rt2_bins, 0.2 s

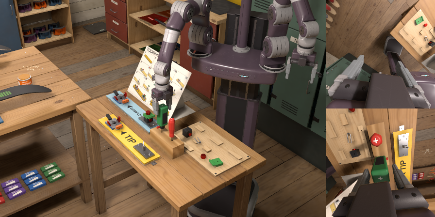R 394 -255 196, -1 0 -100, 86 -51 -1, 66. L 248 334 429, 0 0 -100, 0 -100 0, 94. Base. Camera 2002 431 1346, -77 -33 -55, -39 92 0

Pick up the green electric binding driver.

0 128 128 110 128 128 128 75 128 128 128 128 128 128 0 128 128 128
